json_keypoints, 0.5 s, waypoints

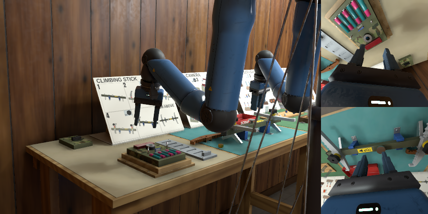R 378 -425 965, 15 -10 -98, 2 99 -10, 42. L 437 192 963, 17 -1 -98, 68 73 11, 54. Base. Camera -431 922 1226, 72 -67 -18, -67 -74 2
{"right": {"points": [359.8, -412.5, 1082.7, 377.0, -455.5, 967.8, 378.1, -394.0, 961.6]}, "left": {"points": [416.2, 193.6, 1081.5, 462.1, 218.6, 967.4, 412.2, 165.1, 959.4]}, "base": [0.0, 0.0, 0.000]}

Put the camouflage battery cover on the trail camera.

{"right": {"points": [359.8, -412.7, 1082.8, 376.9, -455.7, 967.9, 378.0, -394.3, 961.7]}, "left": {"points": [528.3, 259.7, 1081.1, 542.7, 296.9, 962.1, 535.9, 223.6, 961.1]}, "base": [0.1, 0.1, 0.000]}
